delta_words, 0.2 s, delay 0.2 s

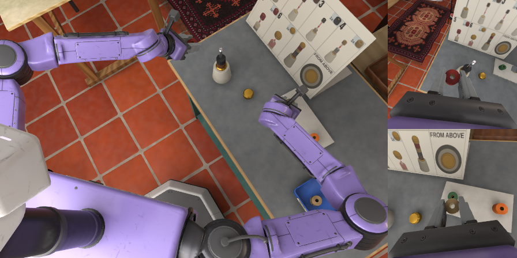R 217 971 372, 37 80 48, 79 1 -62, 31. L -97 843 547, 52 72 46, 66 0 -75, 31. Base. Camera 1070, -10 95 29, 99 11 0

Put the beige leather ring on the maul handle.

R left 89 up 49 away 52 ccw 18 tipleft 1 close 31 L right 0 close 10 B500500500
